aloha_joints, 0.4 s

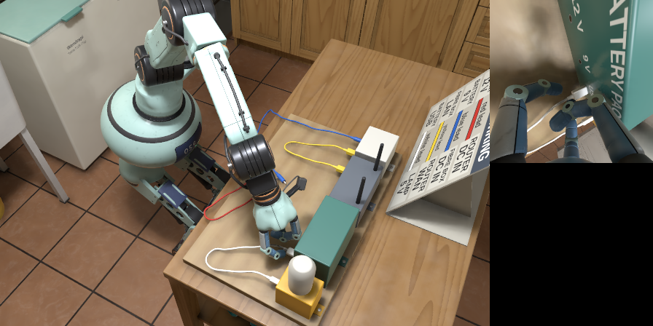R joints 35 26 79 22 47 0, 551 -321 912, 37 -5 -93, 64 -71 30, 26, tips 0 -24 138, -17 -9 99, -18 10 143. Torso joints 132. Base. Camera 767 -814 1825, -35 55 -76, 86 51 -3
[0.602, 0.461, 1.374, 0.386, 0.814, 0.005, 0.18, 0.000, -0.024, 0.138, -0.017, -0.009, 0.099, -0.018, 0.010, 0.143, 0.132, 0.000, 0.000, 0.000]

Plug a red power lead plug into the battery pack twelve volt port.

[0.677, 0.359, 1.460, 0.434, 0.964, -0.279, 0.17, 0.000, -0.021, 0.133, 0.018, 0.010, 0.133, -0.018, 0.011, 0.133, 0.132, 0.000, 0.000, 0.000]
